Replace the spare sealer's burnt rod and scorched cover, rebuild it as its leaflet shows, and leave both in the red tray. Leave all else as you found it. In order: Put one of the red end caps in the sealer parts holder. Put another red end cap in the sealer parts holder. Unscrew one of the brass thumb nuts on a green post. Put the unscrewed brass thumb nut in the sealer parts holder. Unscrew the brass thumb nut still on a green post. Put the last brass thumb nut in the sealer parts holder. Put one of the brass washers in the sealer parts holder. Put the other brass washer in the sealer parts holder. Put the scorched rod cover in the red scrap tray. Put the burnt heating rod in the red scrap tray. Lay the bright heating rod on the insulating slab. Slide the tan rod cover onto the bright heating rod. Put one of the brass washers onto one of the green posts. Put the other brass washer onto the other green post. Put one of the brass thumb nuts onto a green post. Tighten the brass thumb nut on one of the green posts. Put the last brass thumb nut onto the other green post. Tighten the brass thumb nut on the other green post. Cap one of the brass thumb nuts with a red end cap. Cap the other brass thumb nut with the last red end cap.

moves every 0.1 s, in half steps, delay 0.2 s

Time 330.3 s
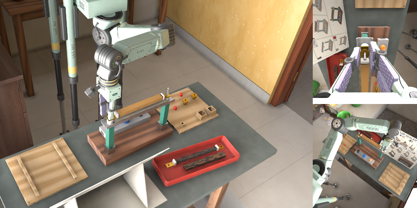C542 R480727487500600500444500583021e527686561

R500512500
R498512500
R500508500
R500504500
R500500500
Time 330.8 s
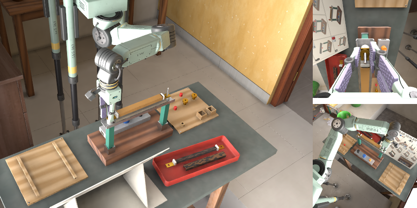C542 R480730487500600501444500583021e528687561

hold
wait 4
R500498500500500500510
R500498500500500500509
hold
hold
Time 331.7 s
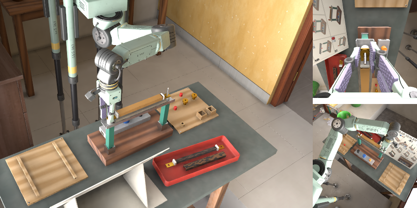C542 R480730487500600500444500583023e528687561

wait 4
R500502500
hold
hold
R500498500
R500480500
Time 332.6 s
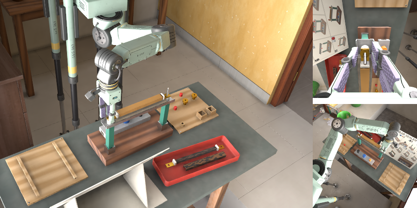C542 R480730487500600500444500583030e528687561

R500460500
R500446502
R502442504498498500508
R511448521498488500500
R526458541500478500500
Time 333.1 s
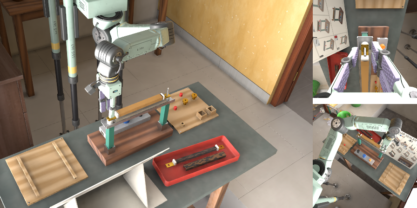C542 R480722488500600500444500583030e526684562

R543474568500470500500
R554486589500464500500
R559502595502460500500
R561514597502458502500e559514595
R561526593502460502500e560536589
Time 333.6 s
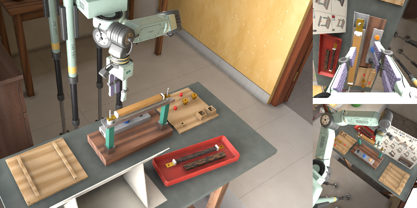C542 R490714503501600499425501566038e533678575

R565532593502460500500e553536595
R564538587502460500500e539524600
R564544587502460500500
R566548583502460500500
R568552581502460500500
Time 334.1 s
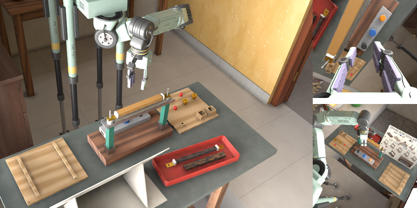C542 R506721527500600499406501535038e547684601

R566554575502460500500
R566558573502460500500e499520604
R569560572502460500500e491516604
R573562570500460500500
R571562564500460500500
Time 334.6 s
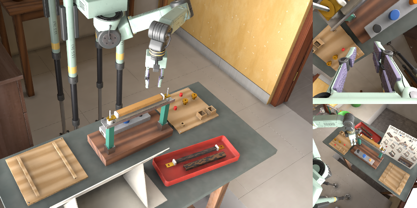C542 R524736548500600500400500499038e551691630

R571564562500460500500
R571564558502460500500
R575566556502460500500
R577568554500460500500
R577568552500460498500
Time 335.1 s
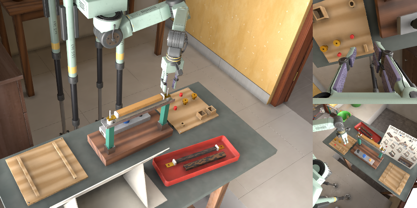C542 R543753564499600500407499462038e548699653

R576570546500460498500
R572570540500462498500
R555558529500472498500
R537544518500480498500
R518522507500488500500
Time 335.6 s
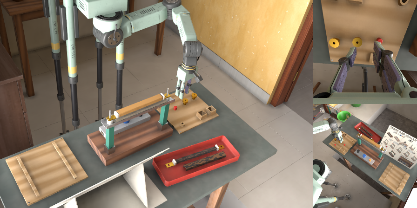C542 R561770575499600500424499435038e544708664

R506508500500496500500
R500500500
hold
hold
hold
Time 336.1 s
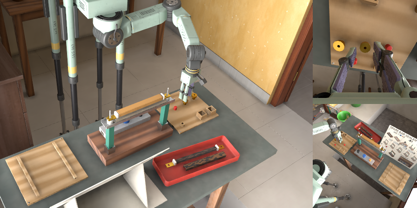C542 R566776578499600500431499428038e544710665

R500504498500484500500
R498512498500468500500
R498520500500466500500
R500522500500472500500
R500522500500482500500
R500518498
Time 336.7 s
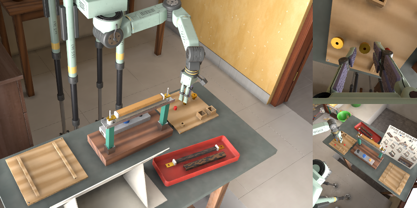C542 R566778578500600500444500417038e544710665

hold
hold
hold
R500500502500500500482
hold
hold
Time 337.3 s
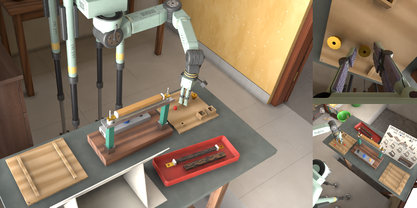C542 R566781577500600500451500413038e544712665

hold
hold
hold
R500500500500500500494
hold
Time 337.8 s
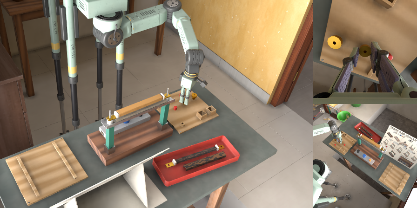C542 R566781578500600500451500413026e544712665

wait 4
R500486500500500498500
R498470496500498498500
R491450484500486498500e502478490
R482434469500472500500
R474422455500462500500
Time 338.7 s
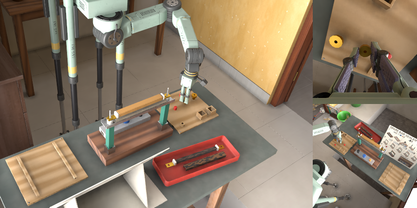C542 R566779577501600500451500413025e544710665

R471414444500456500500
R469412440500454502500
R469412442500454502500
R469410442500452500500e505444444
R471410442500454500500e511468442
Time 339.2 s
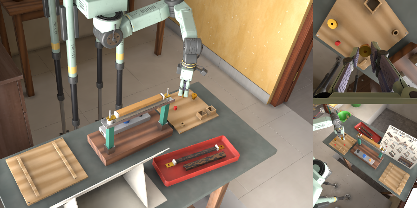C542 R559758566501600500483500401025e546698655

R471410442500454500500e509470440
R471412442500452502500e501460438
R469414442500454500500e501466436
R469414440498456500500e497466434
R467418438498454500500e496468430
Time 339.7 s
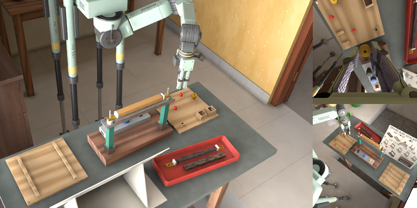C542 R552737552501600500522500402025e547686640

R463422436500454500500e494470424
R455432432500454500500e486462421
R453446432500458500500e484468423
R459472444500468500500e493492438
R470494460498476500500e500504456
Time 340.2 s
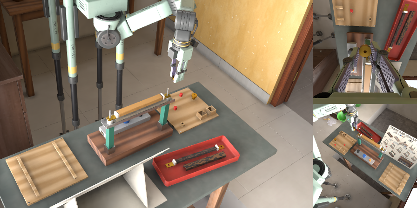C542 R542713534500600500563500423025e546677620

R485504479498486500500
hold
hold
hold
hold
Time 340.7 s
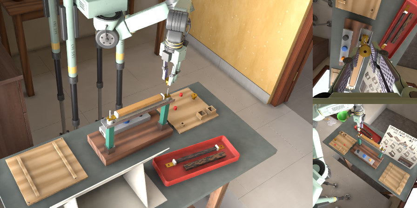C542 R535710525500600500577500436025e544676610

R500504502
R502508502
R504512502
R504512502
R502512504
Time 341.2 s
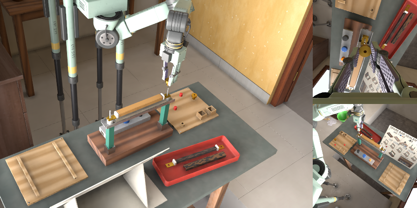C542 R535711525500600500577500436025e545676611

R502510504
R502510502
R502510500
R500512500
R500512500
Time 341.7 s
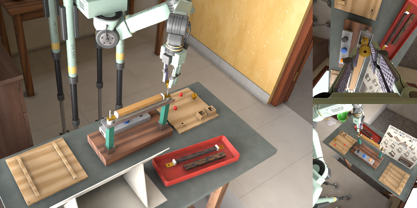C542 R536714526500600500577500436025e546678612

R500512500
R500510500
R500510500
R500512502
R500512502
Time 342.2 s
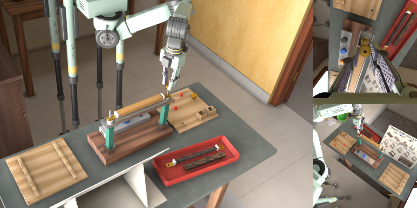C542 R536717526500600500577500436025e546679613

R500510500
R500510498
R500512500
R500512500
R500512500
